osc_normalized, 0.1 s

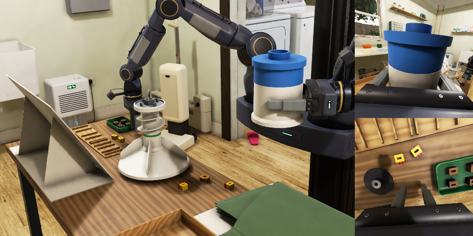R 398 -518 776, 0 0 -100, -13 -99 0, 36. L 461 268 1091, 73 -68 0, -68 -73 0, 98. Base. Camera 1086 877 1356, -50 -80 -34, -83 55 -5

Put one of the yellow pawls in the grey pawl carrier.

[0.000, 0.000, 0.000, 0.000, 0.000, 0.000, 0.35, 0.000, 0.000, 0.000, 0.000, 0.000, 0.000, -0.60, 0.000, 0.000, 0.000]
